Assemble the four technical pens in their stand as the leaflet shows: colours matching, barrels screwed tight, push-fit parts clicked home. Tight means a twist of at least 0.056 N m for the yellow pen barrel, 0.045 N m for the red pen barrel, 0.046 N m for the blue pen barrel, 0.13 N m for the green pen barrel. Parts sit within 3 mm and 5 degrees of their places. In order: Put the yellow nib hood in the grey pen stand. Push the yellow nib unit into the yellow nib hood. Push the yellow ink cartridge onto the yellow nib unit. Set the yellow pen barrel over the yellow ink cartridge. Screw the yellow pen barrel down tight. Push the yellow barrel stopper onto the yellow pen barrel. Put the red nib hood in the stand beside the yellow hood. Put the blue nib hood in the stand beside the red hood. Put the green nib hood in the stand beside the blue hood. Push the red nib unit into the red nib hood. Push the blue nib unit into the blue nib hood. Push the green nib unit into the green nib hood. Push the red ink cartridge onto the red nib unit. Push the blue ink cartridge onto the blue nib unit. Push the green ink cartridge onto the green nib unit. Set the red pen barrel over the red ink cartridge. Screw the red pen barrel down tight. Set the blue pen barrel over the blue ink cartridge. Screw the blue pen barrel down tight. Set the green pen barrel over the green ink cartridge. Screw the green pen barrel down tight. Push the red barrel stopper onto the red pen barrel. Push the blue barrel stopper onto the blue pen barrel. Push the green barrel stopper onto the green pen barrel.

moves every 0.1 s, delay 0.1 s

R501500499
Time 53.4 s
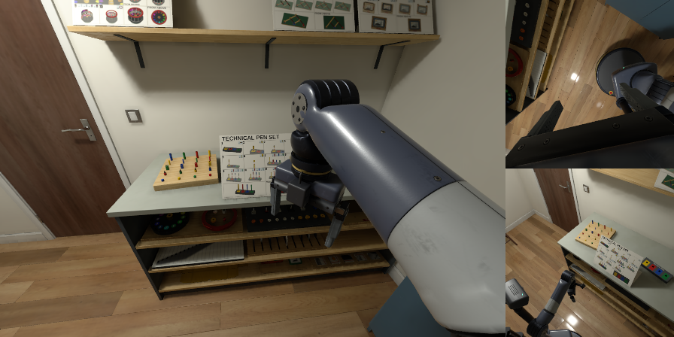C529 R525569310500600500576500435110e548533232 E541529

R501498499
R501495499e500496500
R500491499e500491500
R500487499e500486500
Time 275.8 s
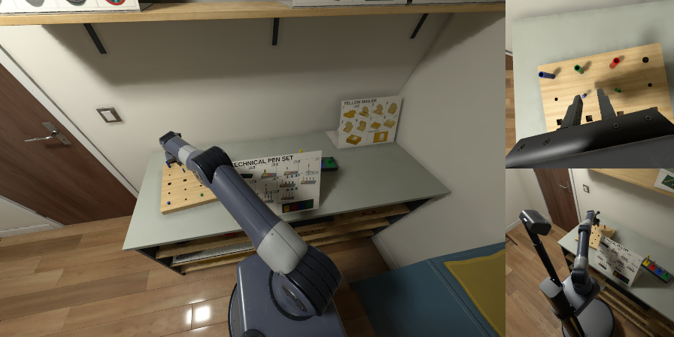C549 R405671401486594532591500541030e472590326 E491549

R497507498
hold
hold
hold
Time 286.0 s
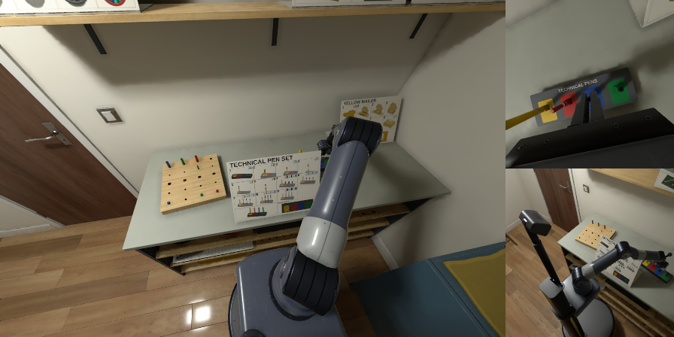C549 R598669423498593536600499506007e569570337 E491549

R499500498
R499497498
R500494498
R500494499
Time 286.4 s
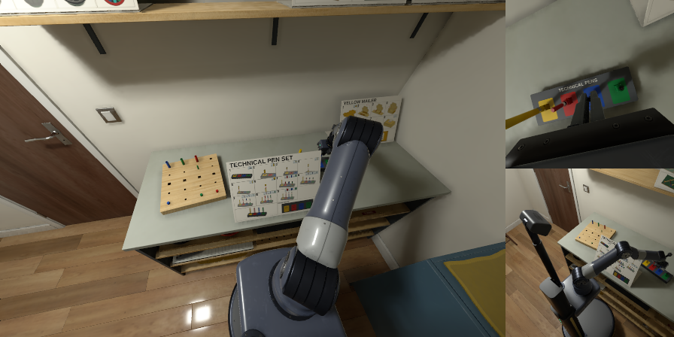C549 R598669422498593536600500506007e568569336 E491549

hold
hold
hold
R500501499
R500503499
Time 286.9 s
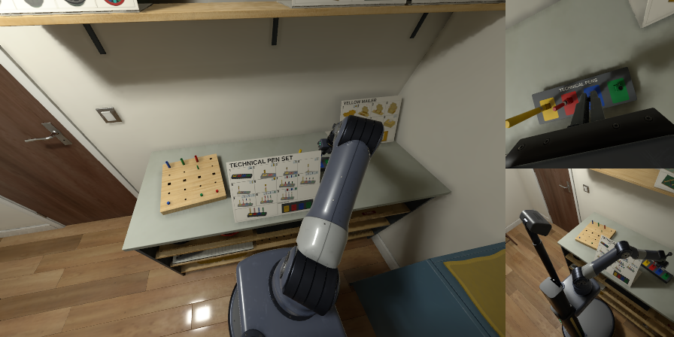C549 R598667422498593536600500506007e568569335 E491549

R500503499
R499502499500500500523
hold
hold
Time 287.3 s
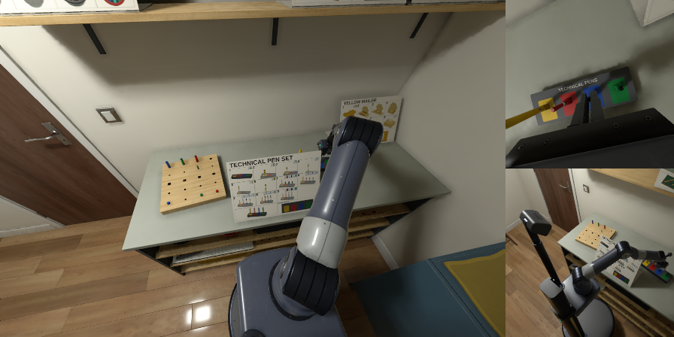C549 R598669422498593536600500506007e568569336 E491549

hold
hold
hold
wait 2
R500487499
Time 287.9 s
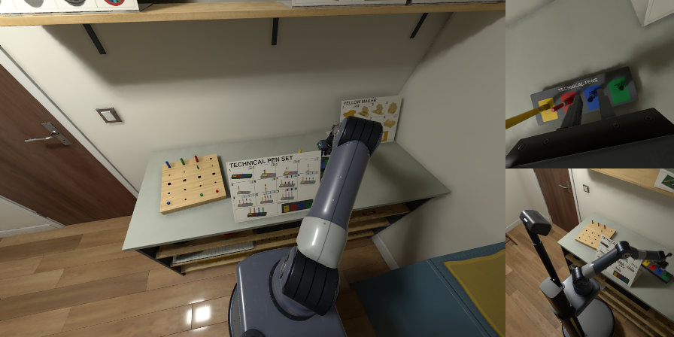C549 R598669422498593536600500506030e568569336 E491549

R500475499
R499468498
R496466498
R489465498
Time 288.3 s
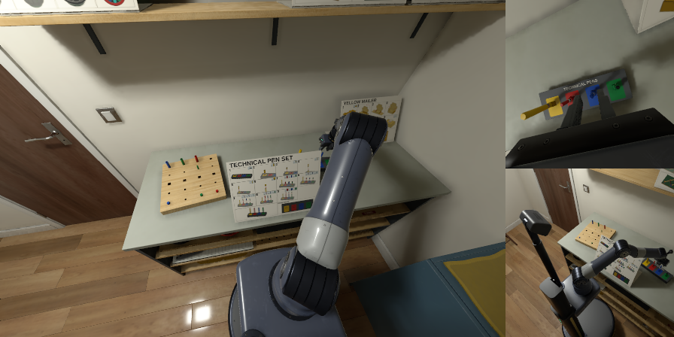C549 R598658422498593536600500506030e567565333 E491549

R482466498
R471471497499499500500
R460478496499498500500
R452487495499497500500
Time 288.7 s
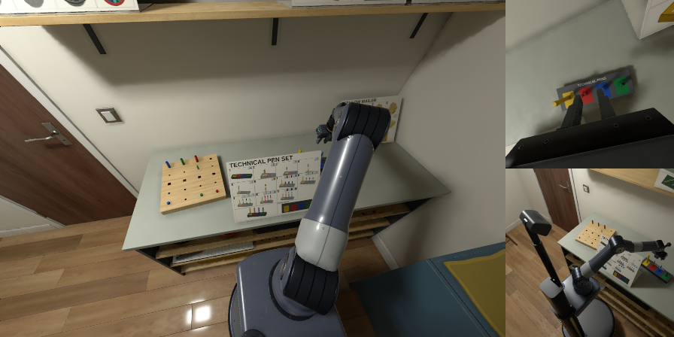C549 R588645421498594535600500507030e561556329 E491549

R448494495499497500500
R446498495498498500500
R446499495498498501500
R446500495499497501500
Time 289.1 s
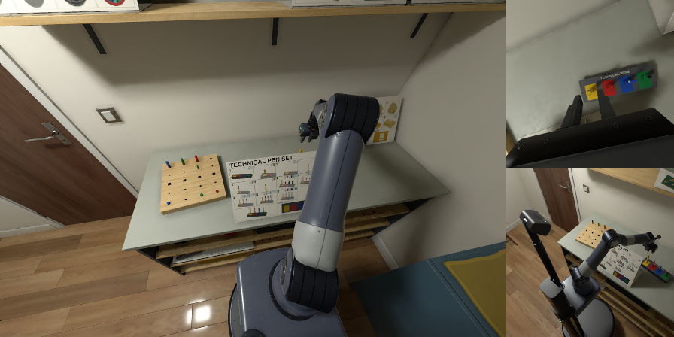C549 R568643419497594533599500510030e550550326 E491549

R446500495499497500500
R446499495499498500500
R446499495499498500500
R447500495498497500500
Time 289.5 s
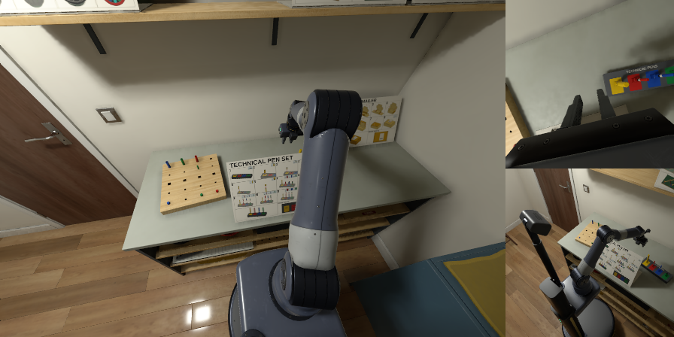C549 R541643417496595531599500514030e540546324 E491549

R446499495
R447499495499498500500
R447499495499497500500
R446500495499497500500
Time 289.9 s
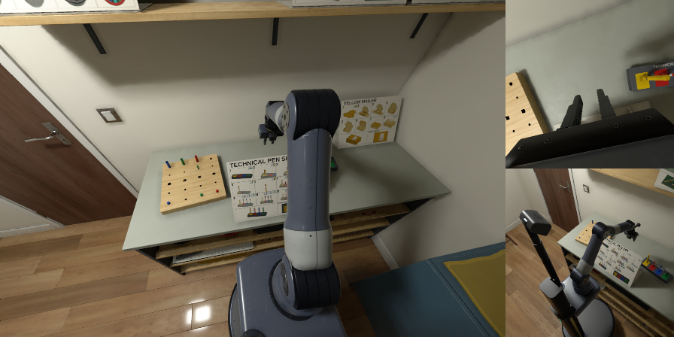C549 R517643415495596529598499518030e529546324 E491549

R446499495499498500500
R447499495498498501500
R447500495498497501500
R447499495499497500500
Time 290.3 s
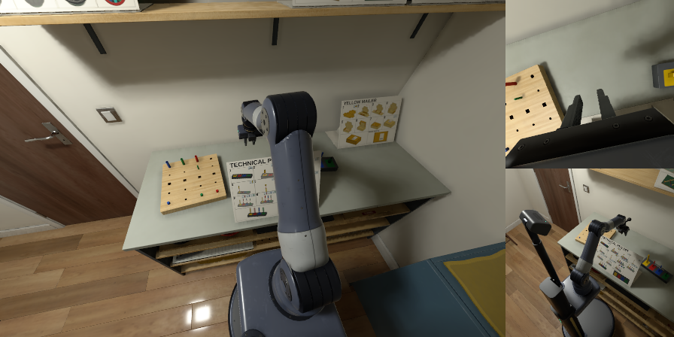C549 R496643413495596527598500521030e519548324 E491549

R446499494499498500500
R447499495499498500500
R447499495499497500500
R446499495499497500500
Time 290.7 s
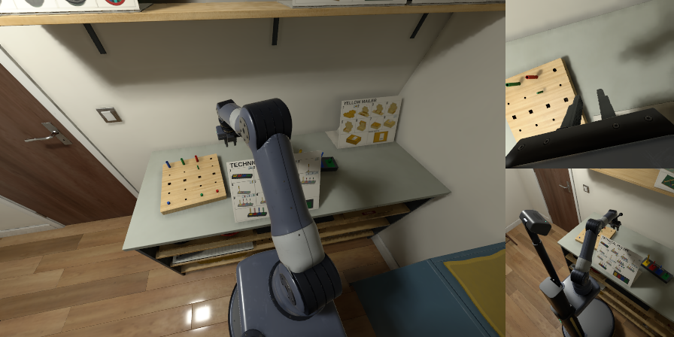C549 R469643411494597524597499525030e508552325 E491549

R447499495499498500500
R447499495499498500500
R448500495499498500500
R451507495499498501500
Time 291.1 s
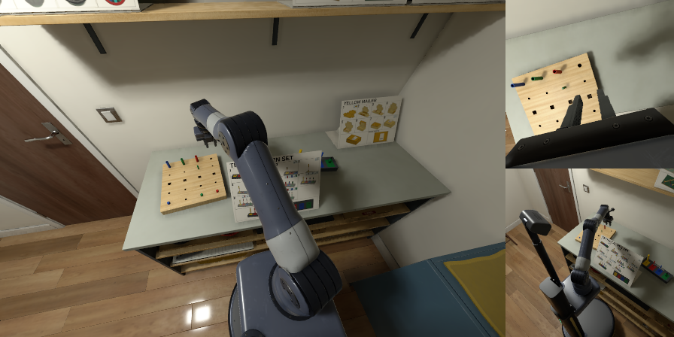C549 R448643409494597522596499528030e495561327 E491549

R455515496499498501500
R464524497499498500500
R474531497
R483535498500499501500
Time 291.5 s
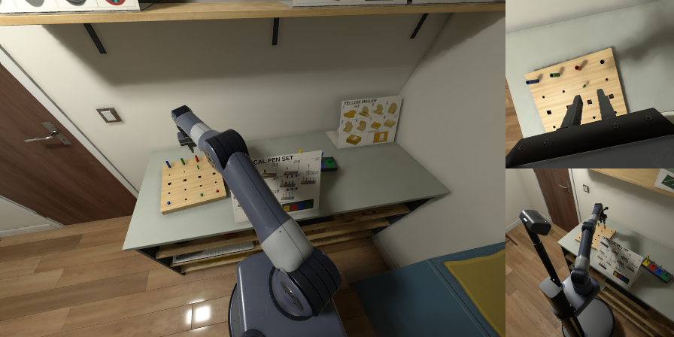C549 R428650407494598520595499531030e484576330 E491549

R489535498500499501500
R494535499
R496533499
R499526499
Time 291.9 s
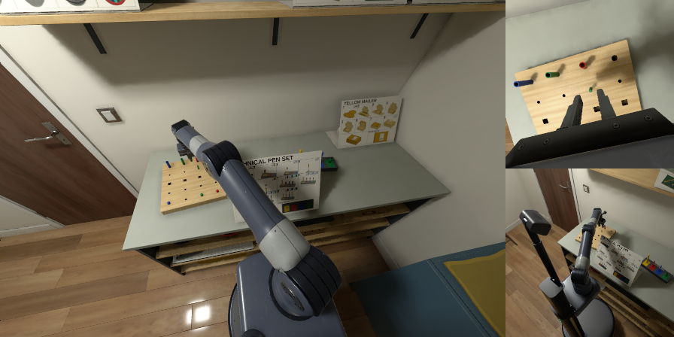C549 R422668406493598520595500532030e479587332 E491549

R500517499
R501507499
R501501500
hold
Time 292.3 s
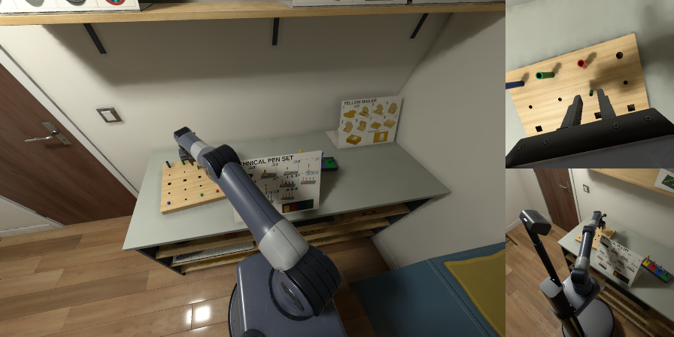C549 R421674406493598520595500532030e478592332 E491549

hold
hold
hold
R502499499
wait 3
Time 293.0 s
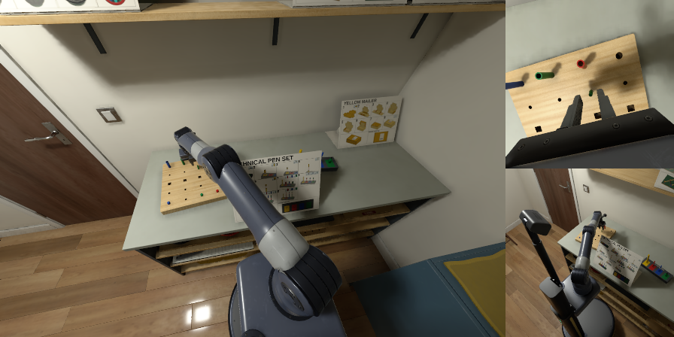C549 R422674406493598520595500532030e478592333 E491549

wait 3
R501508500
R501517500
R501519500
R501514500
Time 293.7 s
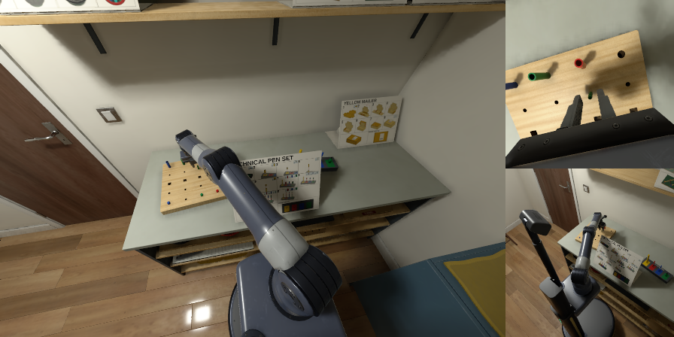C549 R422679406493598520595500532030e478595333 E491549

R501507499
R501501499
hold
R501499499500500500470
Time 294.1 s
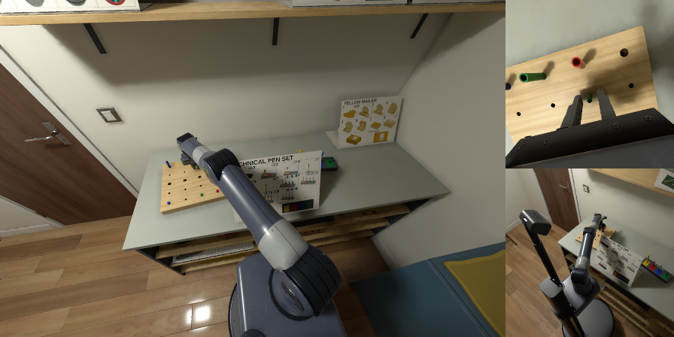C549 R422683407493598520595500532030e478597333 E491549

hold
hold
hold
hold
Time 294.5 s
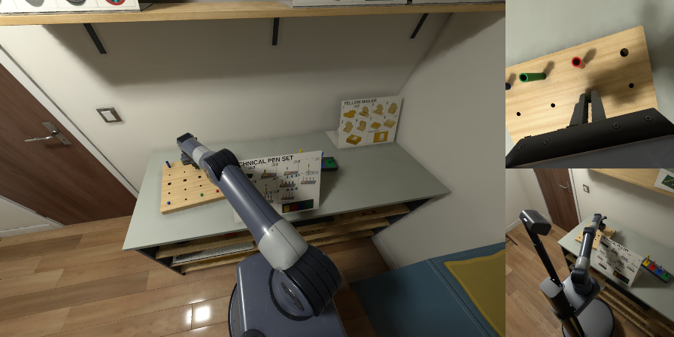C549 R422683406493598520595500532008e478597334 E491549

hold
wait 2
R501488499
R502478499
R502472499
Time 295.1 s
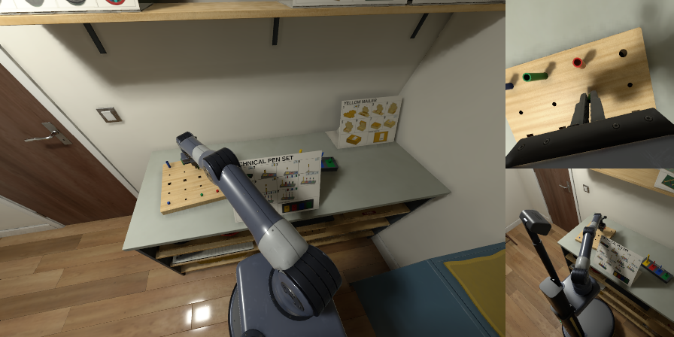C549 R422679406493598520595500532007e478596333 E491549

R502473499
R503471499
R505468500
R508467499
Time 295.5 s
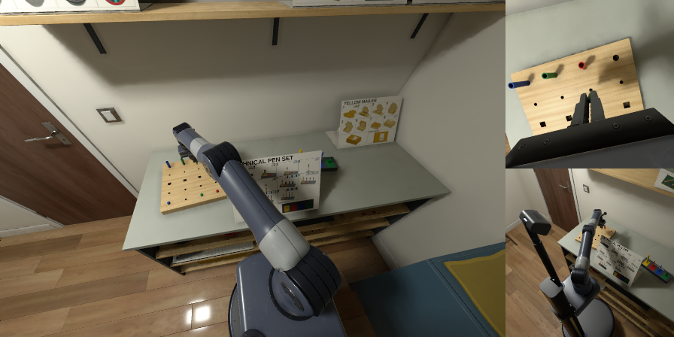C549 R422669406493598520595500532007e479589332 E491549

R511466500
R517465500
R524467501500501500500
R534473501500502500500
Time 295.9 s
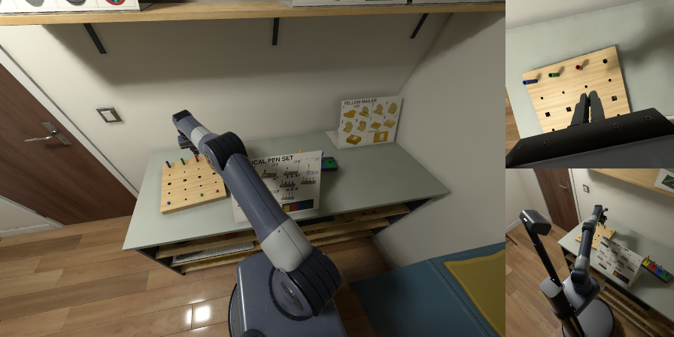C549 R428653407493598520595500532007e483579330 E491549

R543480502
R549489503500502500500
R553496503
R554499503499502499500
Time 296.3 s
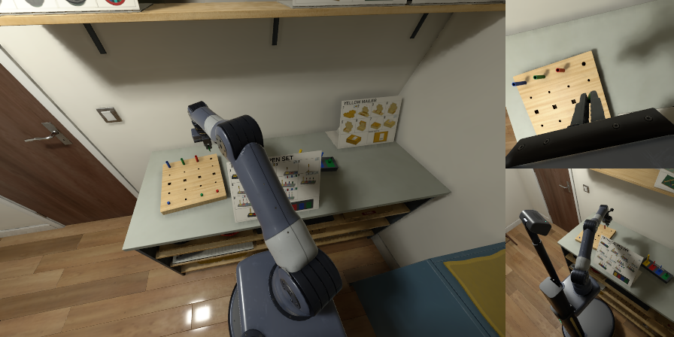C549 R447646409493598520596500529007e493565328 E491549

R555499503500502499500
R556499503500502500500
R555498502500503500500
R554499502
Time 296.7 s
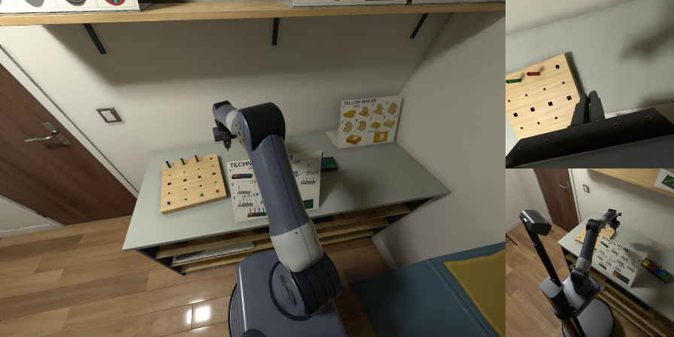C549 R471646411494598520597500526007e505556328 E491549

R554499503500502500500
R555499503500502500500
R554499503500502499500
R554499503500502499500
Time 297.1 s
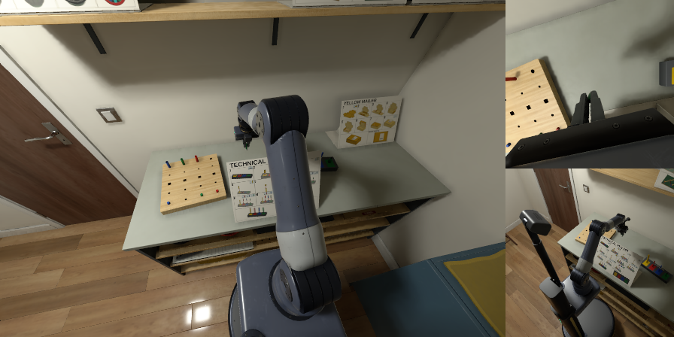C549 R491646412495598520597501523007e516551327 E491549

R554499503500503500500
R554499503500503500500
R554499503
R554499503500502499500
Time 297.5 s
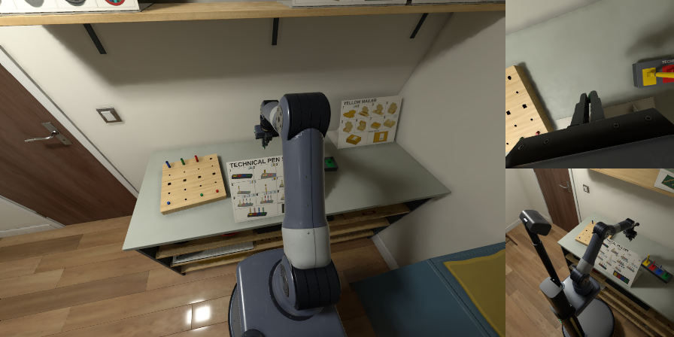C549 R518646415496598520598500519007e527549327 E491549

R554499503500503500500
R554500503
R554499503500502500500
R554499503500503499500
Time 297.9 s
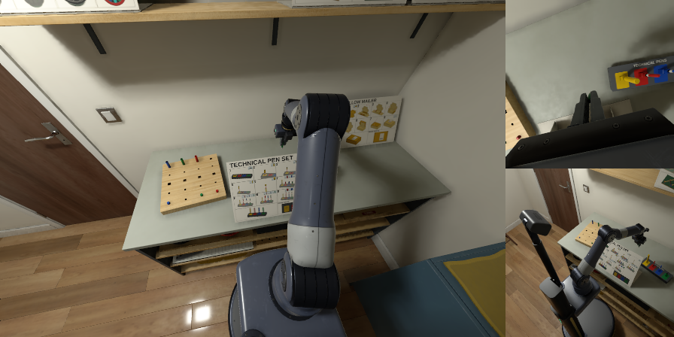C549 R542646417496598520599501517007e538550328 E491549

R554500502
R554499503500502500500
R554499503500503500500
R554500503
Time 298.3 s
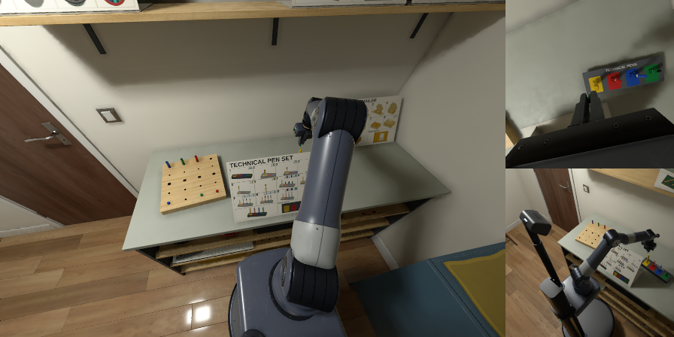C549 R565646419497598520599501513007e548554330 E491549

R553499503501502499500
R553499503501502499500
R553500503500502500500
R552502503500503500500
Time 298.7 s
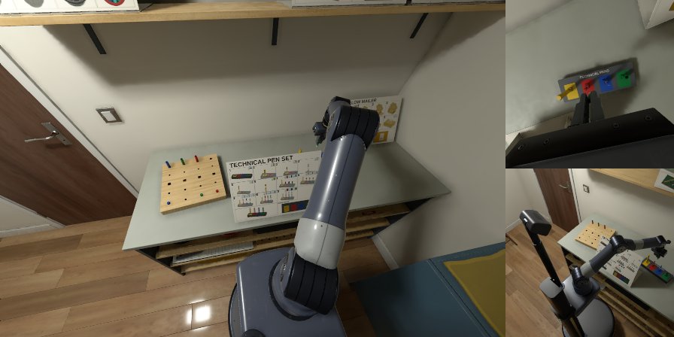C549 R589646421498598521599500510007e560560333 E491549

R549506503
R543515502500502499500
R535524501
R523530501
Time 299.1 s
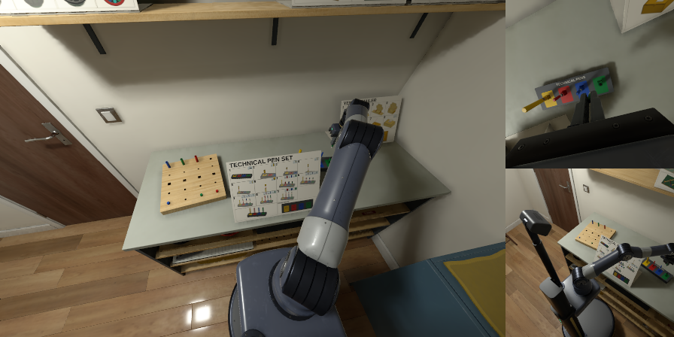C549 R609651422498598520600500507007e571573336 E491549

R513531501
R506525500
R503516499501501500500
R500507499
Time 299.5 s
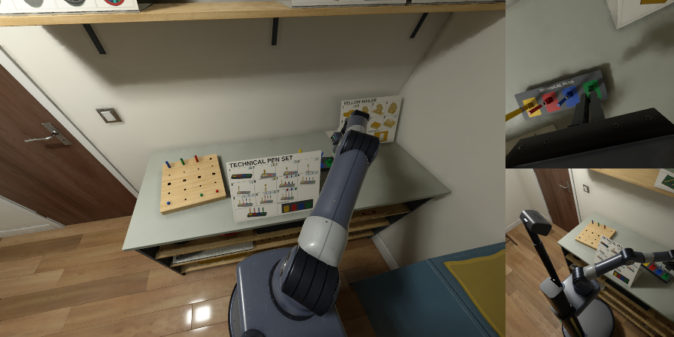C549 R615663423499598521600500507007e576583339 E491549

R499501499
R499499499
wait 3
R499499499
R498499498
hold
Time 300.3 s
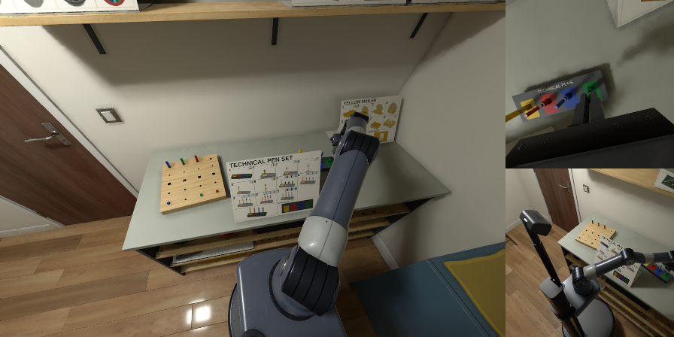C549 R615665423499598521600500506007e576583339 E491549

hold
hold
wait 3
R499503499
R499506499
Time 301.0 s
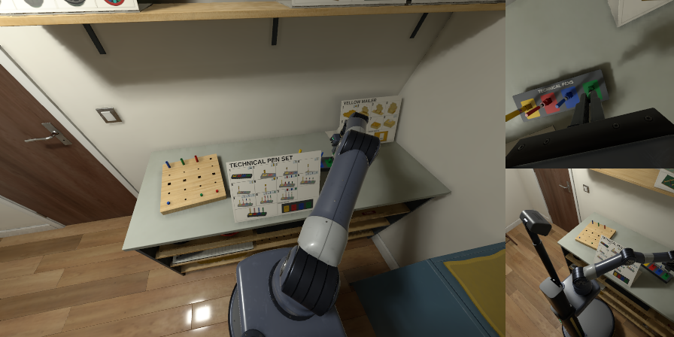C549 R615665423499598521600500506007e576583339 E491549

R499507499
R500506500
R500505500
R499506499
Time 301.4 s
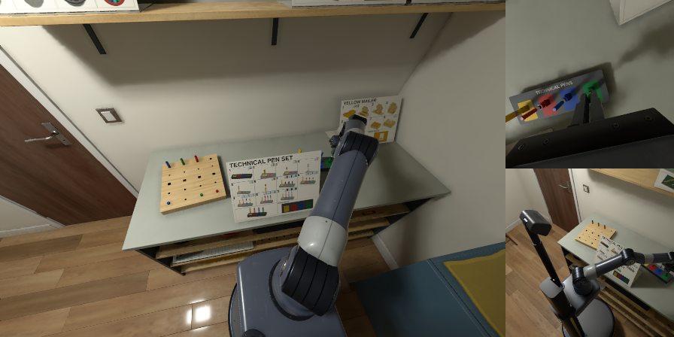C549 R615668423499598521600500506007e576584340 E491549

R499508498
R499510499
R499511499
R499512499
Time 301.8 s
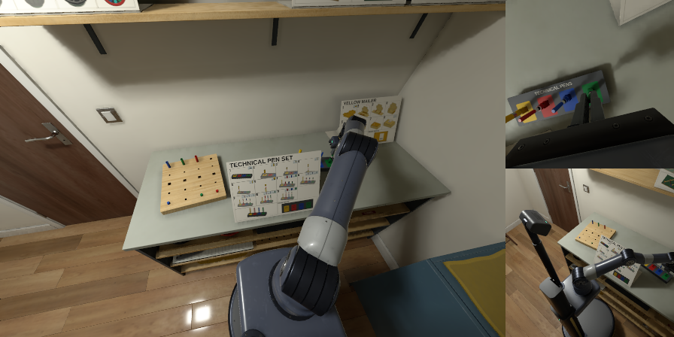C549 R615669424499598522600500506007e576585340 E491549

hold
hold
R499504498
R499500497
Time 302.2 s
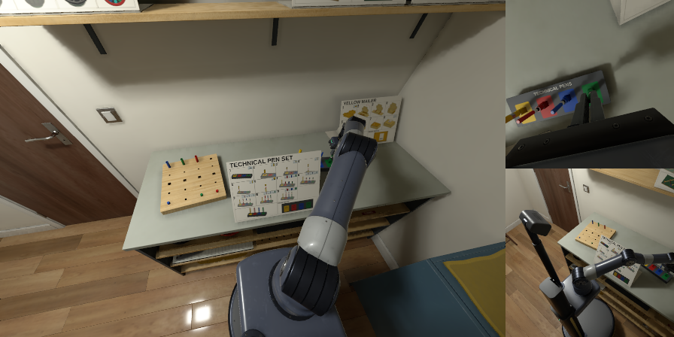C549 R615669424499598522600500506007e576586341 E491549

R499497498
R500494499
R500494499
R500496499
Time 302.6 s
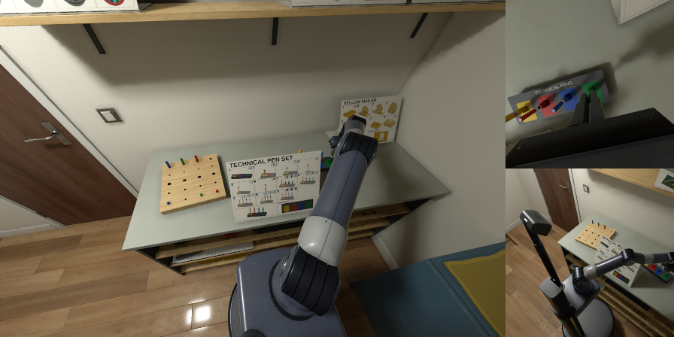C549 R614668423499598521600500506007e576585340 E491549

hold
hold
hold
R499501499
R499504499
